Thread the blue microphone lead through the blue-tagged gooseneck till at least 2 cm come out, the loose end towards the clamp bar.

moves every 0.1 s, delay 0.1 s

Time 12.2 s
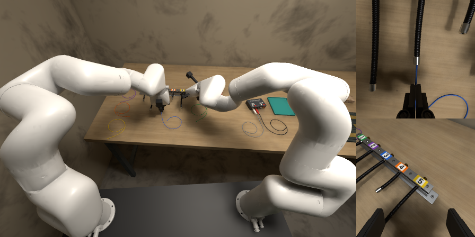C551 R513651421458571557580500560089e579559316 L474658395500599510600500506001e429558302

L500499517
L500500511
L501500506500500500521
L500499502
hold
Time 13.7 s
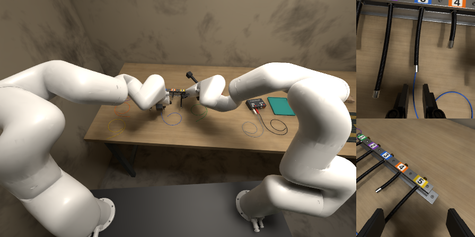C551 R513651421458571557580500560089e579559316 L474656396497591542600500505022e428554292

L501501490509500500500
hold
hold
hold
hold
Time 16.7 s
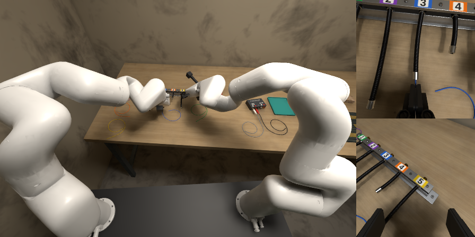C551 R513651421458571557580500560089e579559315 L474659400498590544600500505001e430556296

hold
L499500501
L501500500501499499500
L501495499502494496500
L500490498504488493500
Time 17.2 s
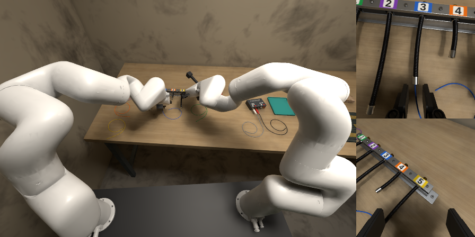C551 R513651421458571557580500560089e579559316 L474659401498590544600500506022e430556296

L500488496505485491500
L500492493504484491500
L500496490504484491500
L500497489505484492500
L500503487504485492500
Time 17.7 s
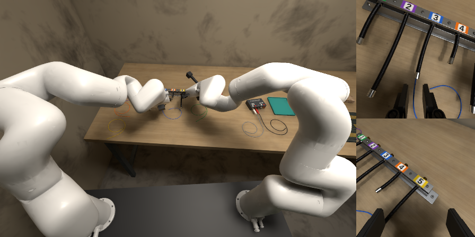C551 R513651421458571557580500560089e579559316 L474654398499586551594483531022e429553291

L501504488504487493500
L499503492502492496500
L500501496
hold
hold
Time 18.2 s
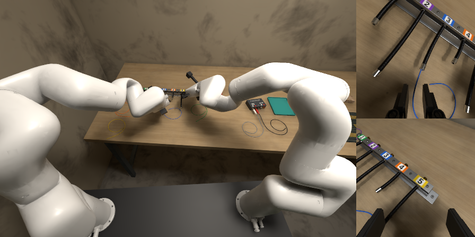C551 R513651421458571557580500560089e579559316 L474656394497584554587475543022e429553289

hold
L504504494501499499500
L508509488503497498500
L511513484504496497500
L509513488505496497500
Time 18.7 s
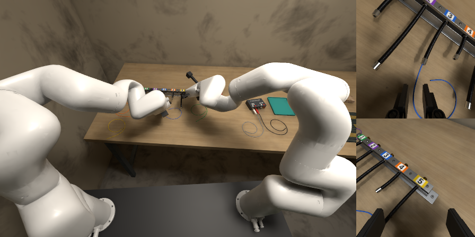C551 R513651421458571557580500560089e579559316 L477658391498582557585471545022e430553288

L504513492504496498500
L503512494503497498500
L501506498502498499500
hold
hold
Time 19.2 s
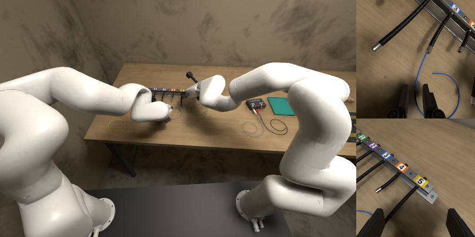C551 R513651421458571557580500560089e579559316 L478663388497579561582467547022e432553289

L500500500500500500478
hold
hold
hold
hold
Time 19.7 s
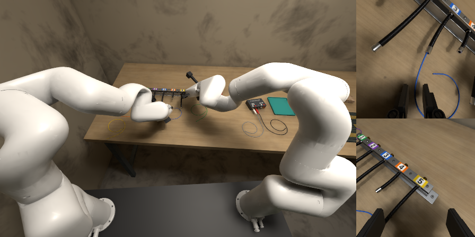C551 R513651421458571557580500560089e579559316 L478663388497579561582467547022e432553289

hold
hold
hold
L500500500499501501500
L499499500496506503500
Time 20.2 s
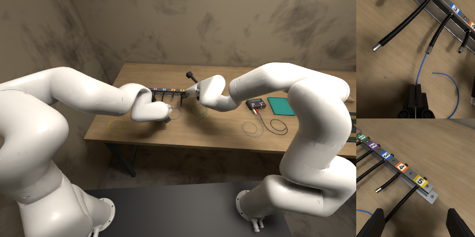C551 R513651421458571557580500560089e579559316 L478663388497579561582467547001e432553289

L498497500493512506500
L496496501491515508500
L497496502490517509500
L496497505490516508500
L495495510490516508500
